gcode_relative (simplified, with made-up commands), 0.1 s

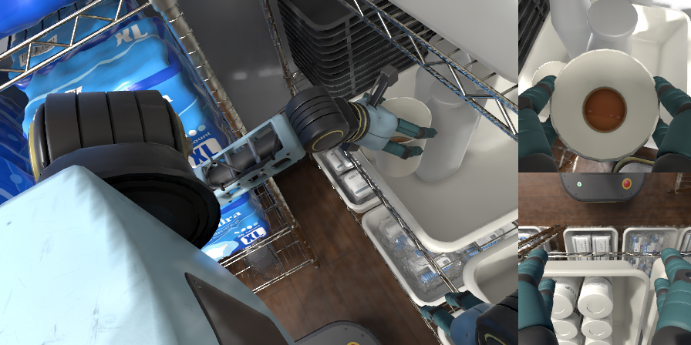R 284 7 257, 0 0 -100, 0 100 0, 112, tips 19 -66 131, 19 66 131, -19 66 131, -19 -66 131. L 409 341 269, 68 13 -72, 20 -98 0, 91, tips 19 53 131, 19 -54 132, -19 -51 133, -19 51 132. Camera 170 30 773, -2 59 -81, 88 -38 -30

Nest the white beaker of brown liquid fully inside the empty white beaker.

T2 G91 G1 X4.9 Y20.2 Z1.4 A-0.2 B0.4 C2.6 S76.5
